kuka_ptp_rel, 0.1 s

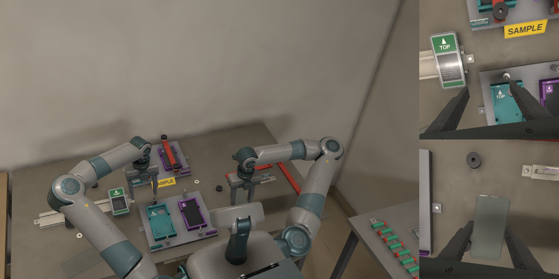R joints 112 53 -95 135 108 -90 89, 417 -236 55, 0 -1 -100, -13 -99 1, 64. L joints 124 31 -113 103 117 -80 59, 574 146 101, 0 0 -100, -8 -100 0, 84. Torso joints 507. Base. Camera -544 415 1379, 68 -34 -65, -41 -91 5

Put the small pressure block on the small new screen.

R: PTP_REL {A1 -0.06, A2 -3.46, A3 0.24, A4 -1.53, A5 0.22, A6 0.62, A7 1.51}
R: GRIP(54.4)
L: PTP_REL {A1 -0.73, A2 1.14, A3 -0.55, A4 -2.06, A5 -0.75, A6 -0.48, A7 -2.95}
